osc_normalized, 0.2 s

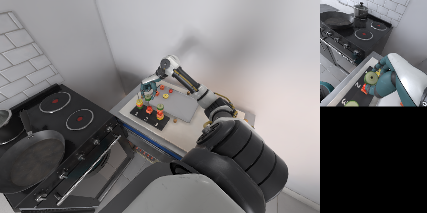R 447 -329 197, -20 33 -92, 86 51 0, 22, tips 15 19 124, 15 69 125, 7 44 66, -10 41 59, -21 40 54. Base. Head -43 50. Camera 47 -58 689, 47 -43 -77, -68 -73 0

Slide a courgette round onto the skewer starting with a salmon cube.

[-0.003, -0.002, -0.091, 0.000, 0.000, 0.000, 0.85, 0.000, 0.000, 0.000, 0.000, 0.000, 0.000, 0.000, 0.000, 0.000, 0.000, 0.000, 0.000, 0.000, 0.000, 0.000, 0.000, 0.000, 0.000, 0.000, 0.000]
